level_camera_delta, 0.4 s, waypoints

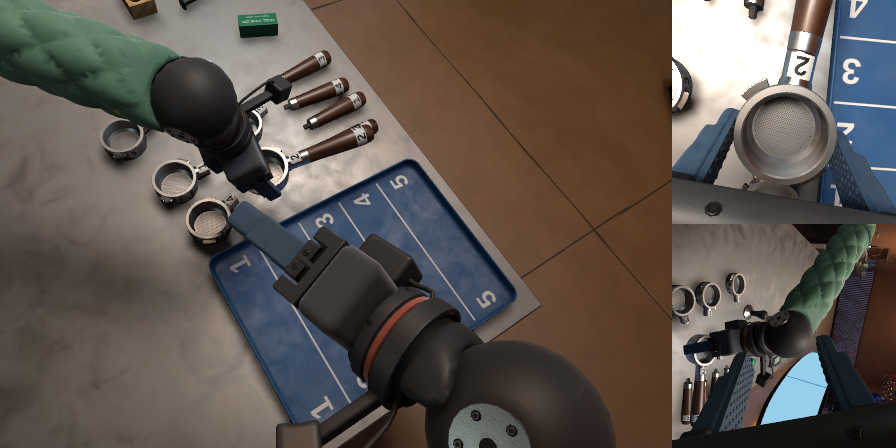R -16 333 140, -64 41 65, -47 -88 9, 50. L -44 606 365, 30 94 18, 41 4 -91, 69. Camera 708, 10 90 42, 99 -11 0

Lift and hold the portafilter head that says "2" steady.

R495507504452531548500 L454453474528530472490
